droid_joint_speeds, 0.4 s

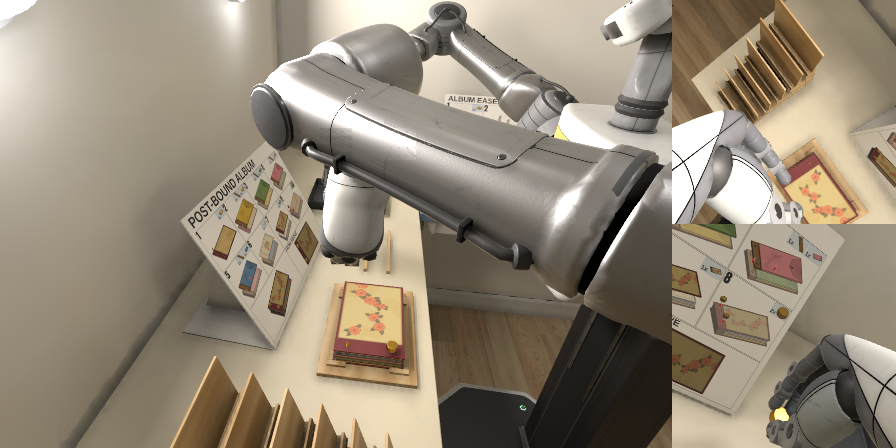R joints 108 73 -114 123 -121 58 -84, 553 -258 920, 1 0 -100, 98 -21 1, 10, tips 16 37 134, 25 62 135, 6 65 134, -11 46 60. L joints 103 92 -87 110 -58 85 -50, 477 251 1125, 2 -76 -65, 2 -65 76, 10, tips 15 -31 134, 17 -69 135, 7 -47 80, -11 -43 71. Torso joints 650. Base. Camera 432 700 1411, 11 -85 -52, -99 -15 4

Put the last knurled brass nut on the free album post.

[0.00, -0.09, 0.06, 0.11, -0.01, 0.15, 0.21, 1.00, 0.000, 0.000, 0.000, 0.000, 0.000, 0.000, 0.000, 0.000, 0.000, 0.000, 0.000, 0.000, 0.00, 0.00, 0.00, 0.00, 0.00, 0.00, 0.00, 0.90, 0.000, 0.000, 0.000, 0.000, 0.000, 0.000, 0.000, 0.000, 0.000, 0.000, 0.000, 0.000, 0.000, 0.000, 0.000, 0.000]
